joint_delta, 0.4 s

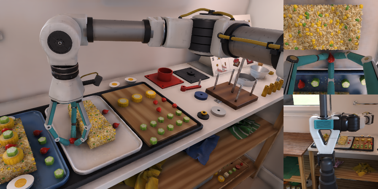R joints 86 26 -86 86 -99 90 96, 558 -20 24, 0 0 -100, -80 59 0, 15, tips 0 -13 199, 13 8 199, -12 8 199. Torso joints 275. Camera 112 162 458, 61 -60 -51, -66 -75 9

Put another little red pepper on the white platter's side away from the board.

R499500500500500499499507t500496500i503502500m497502500
